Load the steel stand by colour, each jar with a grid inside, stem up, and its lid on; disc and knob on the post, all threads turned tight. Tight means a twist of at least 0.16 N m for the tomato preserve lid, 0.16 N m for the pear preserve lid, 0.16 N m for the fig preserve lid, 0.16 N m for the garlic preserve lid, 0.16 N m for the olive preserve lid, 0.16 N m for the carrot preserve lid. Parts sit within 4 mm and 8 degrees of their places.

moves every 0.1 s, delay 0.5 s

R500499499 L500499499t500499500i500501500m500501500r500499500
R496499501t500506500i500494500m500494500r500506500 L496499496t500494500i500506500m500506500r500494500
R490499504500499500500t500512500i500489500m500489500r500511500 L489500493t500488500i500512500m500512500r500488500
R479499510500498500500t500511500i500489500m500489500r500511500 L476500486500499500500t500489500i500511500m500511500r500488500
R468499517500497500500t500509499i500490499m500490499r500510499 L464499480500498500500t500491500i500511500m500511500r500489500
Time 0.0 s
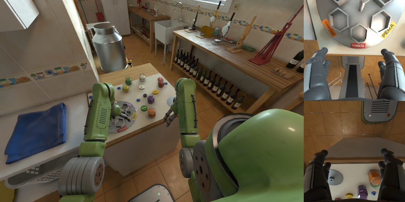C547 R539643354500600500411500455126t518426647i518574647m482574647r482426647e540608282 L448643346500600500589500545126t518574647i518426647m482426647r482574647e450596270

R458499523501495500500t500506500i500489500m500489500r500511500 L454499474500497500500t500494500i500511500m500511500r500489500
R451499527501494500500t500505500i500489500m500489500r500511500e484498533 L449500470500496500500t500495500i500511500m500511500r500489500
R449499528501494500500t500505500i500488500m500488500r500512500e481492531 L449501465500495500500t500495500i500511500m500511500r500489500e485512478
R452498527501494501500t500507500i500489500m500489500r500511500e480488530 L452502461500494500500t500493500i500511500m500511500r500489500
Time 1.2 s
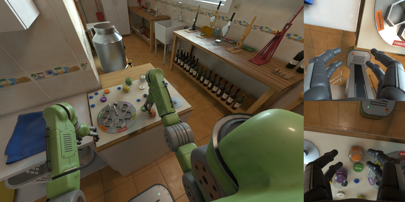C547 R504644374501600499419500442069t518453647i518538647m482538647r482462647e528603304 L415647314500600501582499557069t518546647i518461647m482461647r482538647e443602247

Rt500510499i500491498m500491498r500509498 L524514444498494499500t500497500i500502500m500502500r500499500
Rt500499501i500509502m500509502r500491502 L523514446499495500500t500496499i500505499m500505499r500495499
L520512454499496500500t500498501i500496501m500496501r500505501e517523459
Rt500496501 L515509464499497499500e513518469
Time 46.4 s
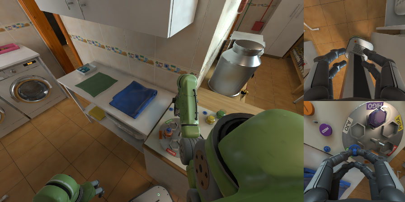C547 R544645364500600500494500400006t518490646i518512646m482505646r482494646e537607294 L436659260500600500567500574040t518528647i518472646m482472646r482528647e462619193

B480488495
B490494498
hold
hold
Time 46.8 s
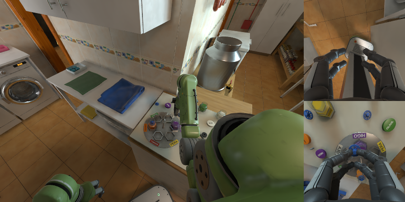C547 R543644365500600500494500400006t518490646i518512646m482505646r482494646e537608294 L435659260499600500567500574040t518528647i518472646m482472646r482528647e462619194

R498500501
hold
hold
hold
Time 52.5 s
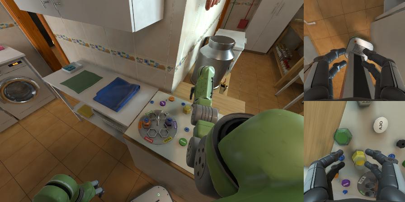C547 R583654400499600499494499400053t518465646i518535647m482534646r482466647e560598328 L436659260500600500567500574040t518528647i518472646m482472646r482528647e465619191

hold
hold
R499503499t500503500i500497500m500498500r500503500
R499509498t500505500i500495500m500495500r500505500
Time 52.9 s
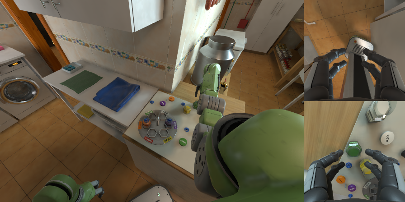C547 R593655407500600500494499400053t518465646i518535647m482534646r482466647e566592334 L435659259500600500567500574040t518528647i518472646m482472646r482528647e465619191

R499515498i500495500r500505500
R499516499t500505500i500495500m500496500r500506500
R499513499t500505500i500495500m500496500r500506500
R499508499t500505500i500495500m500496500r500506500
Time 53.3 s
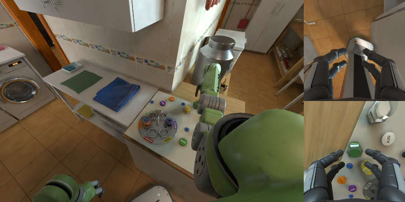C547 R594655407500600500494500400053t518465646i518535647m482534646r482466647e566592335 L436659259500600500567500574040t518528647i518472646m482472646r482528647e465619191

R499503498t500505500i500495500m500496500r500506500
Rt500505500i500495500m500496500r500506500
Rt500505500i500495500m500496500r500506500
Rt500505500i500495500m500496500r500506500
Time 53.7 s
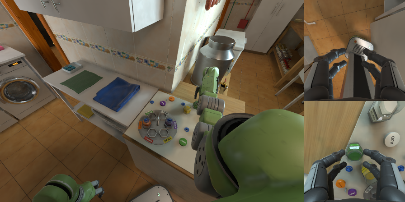C547 R593661407500600500494500400041t518472646i518529647m482530646r482472647e566594335 L436659259500600500567500574040t518528647i518472646m482472646r482528647e465619191

Rt500505500i500499500m500496500r500501499
Rt500499500m500496500r500500499
Rt500505498i500490497m500493498r500511497
R500498498t500515494i500476491m500479492r500525490
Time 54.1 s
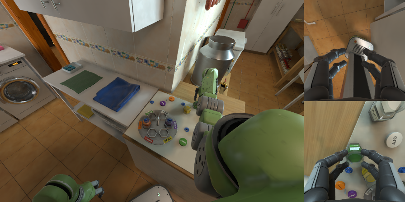C547 R593663407500600500494500400029t518478646i518523647m482525646r482479647e566595335 L436659259500600500567500574040t518528647i518472646m482472646r482528647e465619191

R500498498t500523489i500467484m500470486r500535483
Rm500470486
Ri500468484m500470486
Ri500467484m500469485r500532483
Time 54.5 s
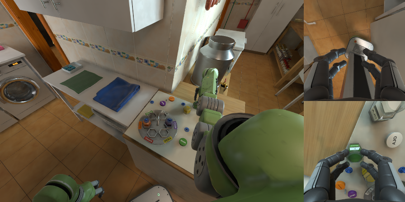C547 R593663407500600500494500400026t518480647i518522647m482522647r482479647e566595335 L436659259500600500567500574040t518528647i518472646m482472646r482528647e465619191

Rt499521490i500466482r500533482
Rm500468484r500534482
R499494498i500465482m500467484
R499487498t499522490m500467483r500535481
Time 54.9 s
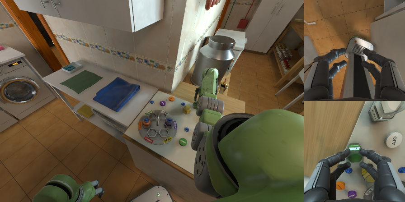C547 R593663407500600500494500400020t519484645i518520646m482520646r482483646e566595334 L436659259500600500567500574040t518528647i518472646m482472646r482528647e465619191

R497476498t499522489i500464481
R493462497500499500500
R482454494500497500500
R467453489500496500500
R452463485499495500500
R442476482499493500500
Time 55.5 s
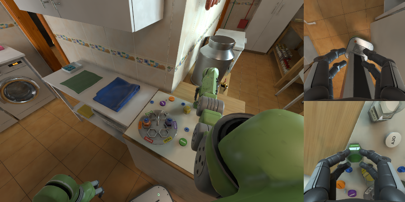C547 R593661407500600500494500400020t519484645i518520646m482520646r482483646e565595334 L436659259500600500567500574040t518528647i518472646m482472646r482528647e465619191

R437491481499491500500e469504481 Le499501500
R436502481499490501500
R436507481499489501500
R437510480499487500500
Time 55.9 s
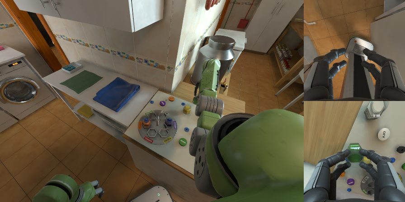C547 R586645405500600501497501400020t519484645i518519646m482520646r482483646e561592331 L435659259500600500567500574040t518528647i518472646m482472646r482528647e465619191

R437509480499486500500
R437509481499487501500
R436509481499488501500
R437510481499488501500
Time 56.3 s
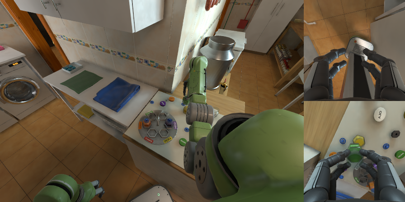C547 R562640398501600501509501400020t519484645i518519646m482520646r482483646e550595323 L436660260500600500567500574040t518528647i518472646m482472646r482528647e465620192

R440511482500489500500
R445512483500491500500
R455512485500493501500
R467511489500494501500
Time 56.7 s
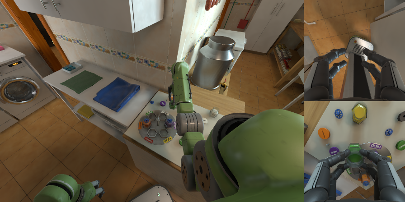C547 R537644391501600501527500404020t519484645i518519646m482520646r482483646e538600315 L436660260500600500567500574040t518528647i518472646m482472646r482528647e465620191

R480510493500495501500i501464481m501466482
R491508497
R498506498
R500502499
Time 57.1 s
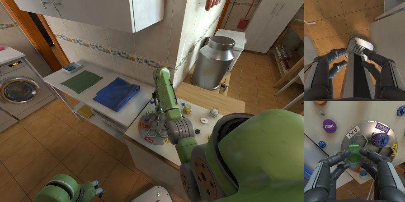C547 R512649384501600500541500409020t519484645i518519646m482520646r482483646e529604311 L436660260500600500567500574040t518528647i518472646m482472646r482528647e465620192

hold
R500499499500499500500
R500499499
R500498499500500500500
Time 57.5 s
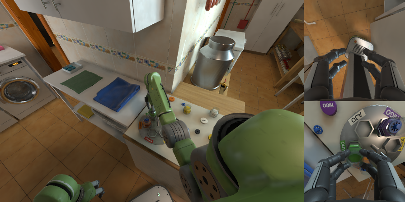C547 R502654381500600500547500412020t519484645i518519646m482520645r482483646e526607309 L436660260500600500567500574040t518528647i518472646m482472646r482528647e465620192

R501499499
R501501499500500500500
R500504499500499500500
R500505500
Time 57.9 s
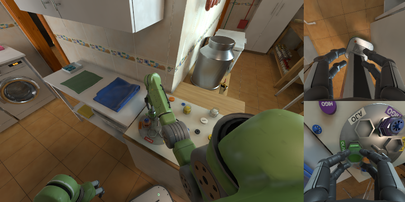C547 R502655381500600500548500412020t519484645i518519646m482520645r482483646e526607309 L436660260500600500567500574040t518528647i518472646m482472646r482528647e465620192

R500508499
R500509499
R500510499t499522490i501464481m501466482r501535481
R500509499i501464481m501466482r501535481
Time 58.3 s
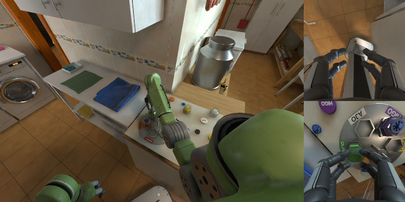C547 R502655381500600500548500412020t519484645i518519646m482520645r482483646e526608309 L436660260500600500567500574040t518528647i518472646m482472646r482528647e465620192

R501509498i501464481m501466482r501535481
R501505499i501465481m501466482r501535481
R500502499i501465481m501466482r501535481
Ri501465481m501466482r501535481
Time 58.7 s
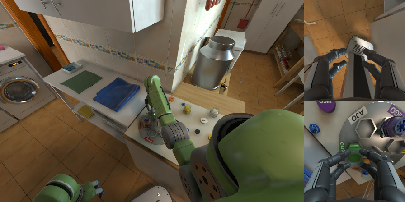C547 R502659381500600500549500413020t519484645i518519646m482520645r482483646e526609309 L436660260500600500567500574040t518528647i518472646m482472646r482528647e465620192

Ri501465481m501466482r501535481
Ri501465481m501466482r501535481
Ri502465481m502466482r502535481
Rt499511496i501481493m501482493r501519493
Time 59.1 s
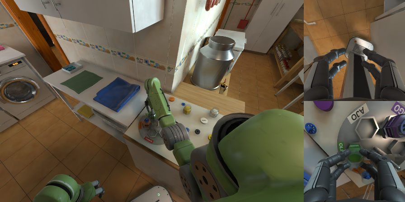C547 R502662381500600500549500413020t519483645i518519646m482520645r482483646e526611309 L436660260500600500567500574040t518528647i518472646m482472646r482528647e465620192

R501499499t500500501i500499500m500499500r500501500
Rt500499500i500501500m500501500r500499500
Rt500499500i500501500m500501500r500499500
Rt500499499i500501499m500501499r500499499
R500499499t500498499i500502499m500502499r500498499
R500498499t500490500i500508500m500509500r500489500
R500497499t499483500i500515500m500516501r500482500
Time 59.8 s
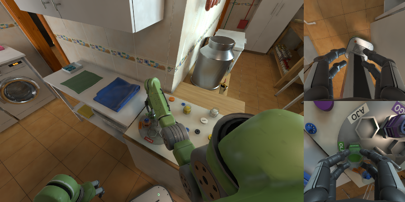C547 R502662381500600500549500413023t519482646i518521647m482521646r482481647e526611309 L436660260500600500567500574040t518528647i518472646m482472646r482528647e465620192

R500493499t499486501i500512501m500513501r500486500
R501487499t500494500i500506500m500505500r500494500
R507480499m500499500
R518474500t500501500i500499500
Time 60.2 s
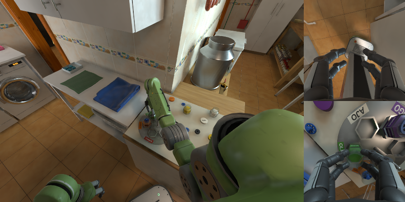C547 R502662381500600500548500413028t519479646i518523646m482524645r482479646e526611309 L436660260500600500567500574040t518528647i518472646m482472646r482528647e465620192

R533477501500501500500
R550486502500503500500
R561496502500504500500
R566501503500504500500
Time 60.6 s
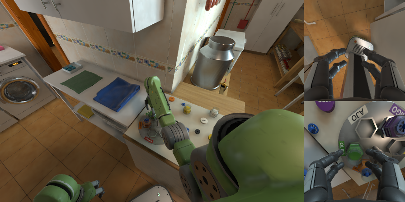C547 R502659381500600500549500413054t519465646i518535646m482536646r482465646e526610309 L436660260500600500567500574040t518528647i518472646m482472646r482528647e465620192

R567502503500505500500
R566502503499506499500
R566501503500508499500
R566502503500509499500
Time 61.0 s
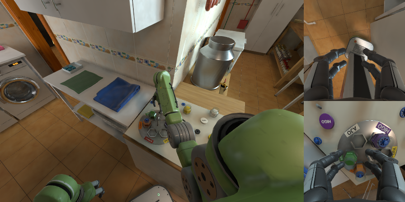C547 R518651382500600500546500411053t518466646i518535646m482534646r482465646e531606308 L436660260500600500567500574040t518528647i518472646m482472646r482528647e465620192

R566502503500509499500
R566502502500509499500
R566501502501509499500
R565501503501509499500
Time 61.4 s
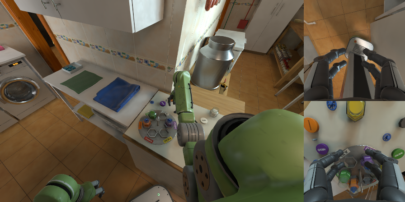C547 R545652384499600500539500408053t518466646i518535646m482534646r482465646e541606308 L436660260500600500567500574040t518528647i518472646m482472646r482528647e465620192

R565501503500509499500e530488514 Le500501500
R565501503500508499500
R563501502501507499500
R559501502501506499500
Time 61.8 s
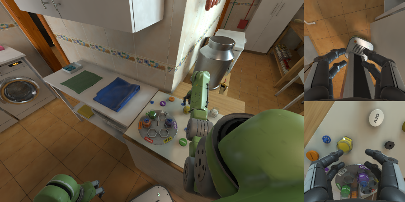C547 R572654385499600500527500404053t518466646i518535646m482534646r482465646e551605312 L436660260500600500567500574040t518528647i518472646m482472646r482528647e465620192

R549500502501505499500
R536499502501504499500
R524499501
R515499500501502499500
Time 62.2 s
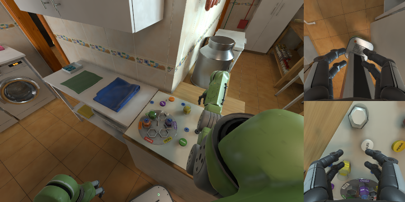C547 R599655387499600499515499401053t518466646i518535646m482534646r482465646e564600318 L436660260500600500567500574040t518528647i518472646m482472646r482528647e465620192

R508499499
hold
hold
hold
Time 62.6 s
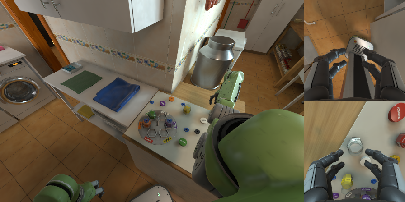C547 R618655388499600500508500400053t518466646i518535646m482534646r482465646e575595323 L435660259500600500567500574040t518528647i518472646m482472646r482528647e465620192

hold
R498503498t500502500i500497500m500498500r500503500
R498509497t500504500i500495500m500495500r500505500
R498515497t500504500i500495500r500505500
R499516497t500504500i500495500m500495500r500505500
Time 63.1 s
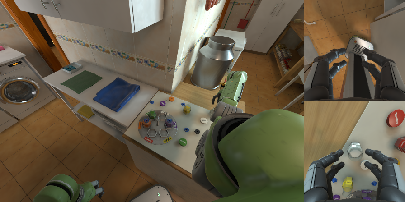C547 R622655388500600500507500400053t518466646i518535646m482534646r482465646e578594324 L435660260500600500567500574040t518528647i518472646m482472646r482528647e465620192

R499513498t500504500i500495500m500495500r500505500
R499508498500500500500t500504500i500495500m500495500r500505500
Rt500504500i500495500m500496500r500505500
Rt500504500i500495500m500496500r500505500
Rt500504500i500495500m500496500r500505500
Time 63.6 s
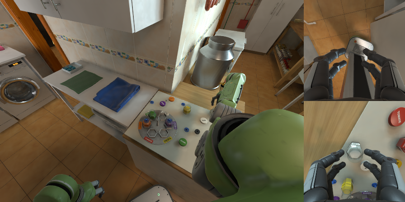C547 R621659388500600500507500400046t518469646i518531647m482531646r482469647e578596323 L435660260500600500567500574040t518528647i518472646m482472646r482528647e465620192

Rt500504500i500495500m500496500r500505500
Rt500504500i500495500m500496500r500505500
Rt500504500i500501500m500501500r500501500
Rt500504498i500492497m500492497r500508497
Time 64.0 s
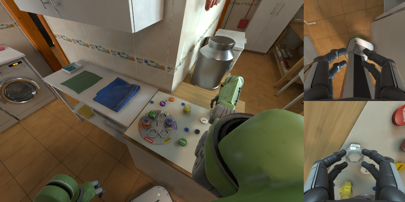C547 R621663387500600500507500400035t518474646i518525647m482526646r482475647e578597323 L435660260500600500567500574040t518528647i518472646m482472646r482528647e465620192

Rt500513495i500477491m500478492r500522491
Rt500522490i500465482m500465483r500533483
R499498499t500523489i500464481m500466482r500535481
R495494498m500468483
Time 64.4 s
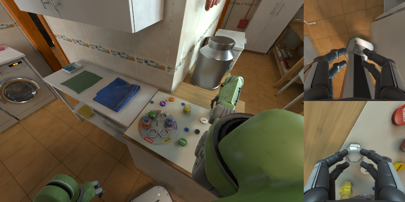C547 R621663387500600500507500400027t518478646i518521647m482522647r482479647e578598323 L435660260500600500567500574040t518528647i518472646m482472646r482528647e465620192

R489489495i500467482m500469484r500535481
R475484491i500466482
R461481486500501500500t499521490
R448480484500503500500
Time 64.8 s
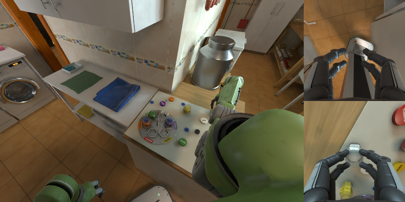C547 R621663387500600500507500400021t519481645i518518646m482519645r482481646e578598323 L435660260500600500567500574040t518528647i518472646m482472646r482528647e465620192

R440480483499504500500
R436481485499505501500
R435481487499506501500
R435481490499508501500
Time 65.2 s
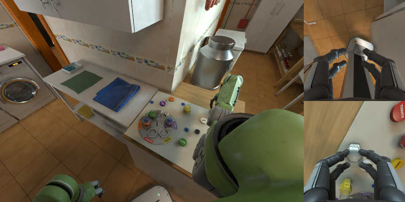C547 R616660385500600500507500400020t519482645i518518646m482518645r482481646e574599320 L435660259500600500567500574040t518528647i518472646m482472646r482528647e464620191

R435481492499509501500
R435481495499510501500
R434482497499511501500
R434482501500511500500
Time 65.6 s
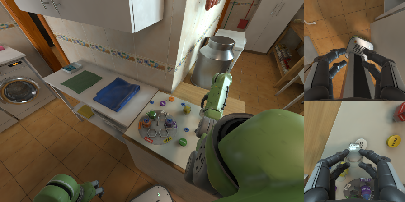C547 R594652380501600501502501400020t519482645i518518646m482518645r482481646e561604311 L436660260500600500567500574040t518528647i518472646m482472646r482528647e465620192

R433485503500511500500
R433491506500511501500
R436500507500510501500
R446514508500508501500
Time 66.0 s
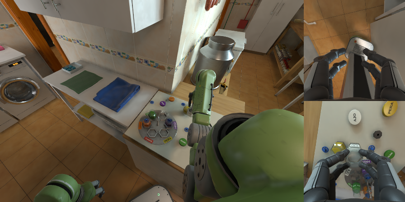C547 R567645376501600500490500401020t519482645i518518646m482518645r482481646e549604305 L436660260500600500567500574040t518528647i518472646m482472646r482528647e465620192

R458526507500507501500
R475530504500505501500
R489527501500504501500
R497519499500503501500
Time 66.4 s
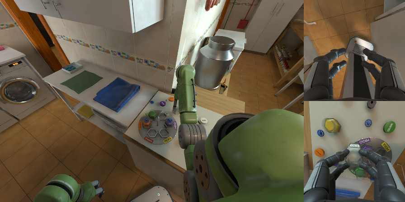C547 R540640378501600500474500403020t519482645i518518646m482518645r482481646e540603305 L436660260500600500567500574040t518528647i518472646m482472646r482528647e465620192

R500512499
R500505499501501500500
hold
hold
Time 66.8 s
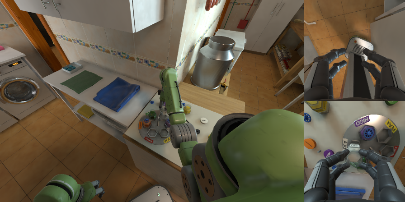C547 R523648381501600500465500407020t519482645i518518646m482518645r482481646e534610309 L436660260500600500567500574040t518528647i518472646m482472646r482528647e465620192

hold
hold
hold
R501499499
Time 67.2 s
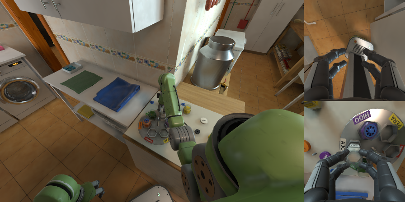C547 R522655381500600500462500408020t519482645i518518646m482518645r482481646e533615308 L436660259500600500567500574040t518528647i518472646m482472646r482528647e465620192

Ri501466482m501469484r501535481
R501499499i501466482m501469484r501535481
Ri501466482m501469484r501535481
Ri501466482m501469484r501535481
Ri501466482m501469484r501535481
R500500498500502500500i501466482m501469484r501535481
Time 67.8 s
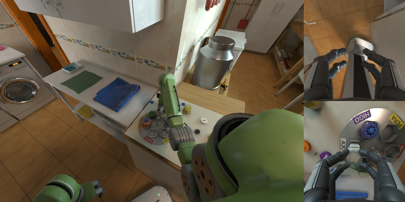C547 R522655381500600500462500408020t519482645i518518646m482518645r482481646e533615308 L436660260500600500567500574040t518528647i518472646m482472646r482528647e465620192

R500502498500504500500i501466482m502469484r501535481
R500505498i502466482m502469484r502535481
R500506499i502466482m502469484r502535481
R500508499i502466482m502469485r502535481
R500509499i502466482m502469485r502535481
R500509499i502466482m502469485r502535481
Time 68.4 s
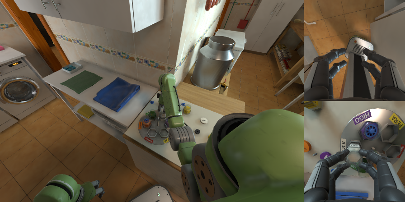C547 R522655381500600500461500408020t519482645i518518646m482518645r482481646e534615308 L436660260500600500567500574040t518528647i518472646m482472646r482528647e465620192

R500508499i502466482m502469484r502535481
R500506499i502466482m502469484r502535481
R500503499t498521491i502466482m502469485r502535481
Ri502466482m502469485r502535481
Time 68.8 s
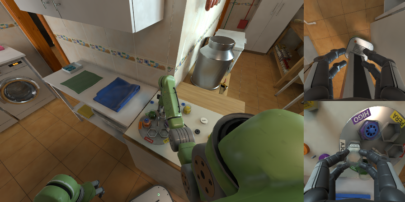C547 R522658381500600500458500409020t519482645i518518646m482518645r482481646e534617308 L436660260500600500567500574040t518528647i518472646m482472646r482528647e465620192

Ri502466482m502469484r502535481
R500500498500501500500i502466482m502469484r502534482
Rt499521490i502466482m502469484r502534482
R500500499i502466482m502469484r502535482
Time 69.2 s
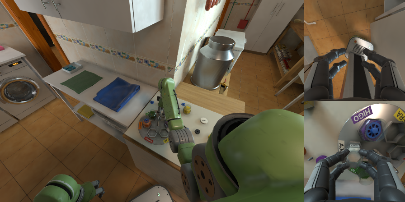C547 R522662381500600500458500409020t519482645i518518646m482518645r482481646e534619307 L436660260500600500567500574040t518528647i518472646m482472646r482528647e465620192

Rt499516493i502474487m502476489r502527487
Rt500506498i501490497m501491497r501510497
R500499499t500499500i500501500m500501500r500499500
Rt500499500r500499500
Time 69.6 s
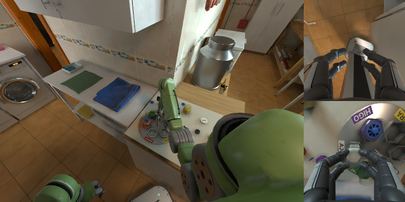C547 R522662381500600500458500409020t519482645i518518646m482518645r482481645e534619307 L436660260500600500567500574040t518528647i518472646m482472646r482528647e465620192

Rt500499500i500501500m500501500r500499500
Rt500498500i500501500m500501500r500499500
Rt499494500i500507500m500506500r500494500
R500498499t499491500i500510500m500509500r500491500
R500495499t499491501m500509501r500492500
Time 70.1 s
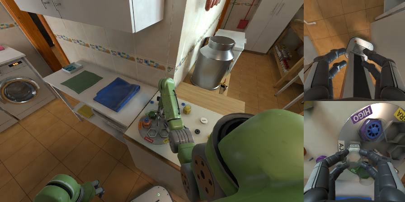C547 R522662381500600500458500409024t519480645i518520646m482520646r482479646e534619307 L436660260500600500567500574040t518528647i518472646m482472646r482528647e465620192

R500488499t500497501i500504500m500504501r500496500
R501482501
R501478510500499500500
R501477519500498500500
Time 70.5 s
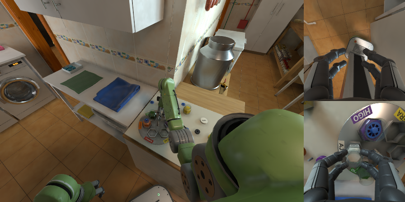C547 R522662381500600500458500409032t519475645i518524646m482524646r482476646e534619307 L436660260500600500567500574040t518528647i518472646m482472646r482528647e465620192

R501483526500498500500
R501491528500497500500
R501499521
R500503511
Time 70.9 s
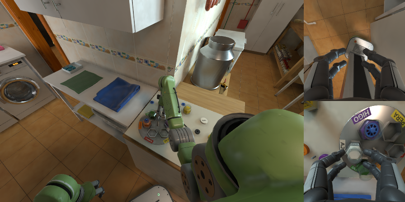C547 R522657382500600500458500409043t518470646i518530646m482530647r482470646e534617308 L436660260500600500567500574040t518528647i518472646m482472646r482528647e465620192

R500504502501499500500
hold
hold
R500499499
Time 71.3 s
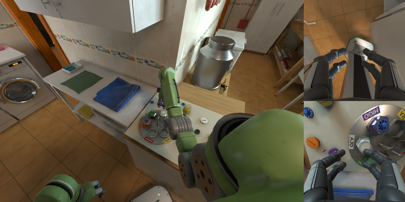C547 R522652392500600499461499408043t518471646i518530646m482529647r482470646e533610318 L436660260500600500567500574040t518528647i518472646m482472646r482528647e465620192

B501501500
B507505500
B519513499
B533522499
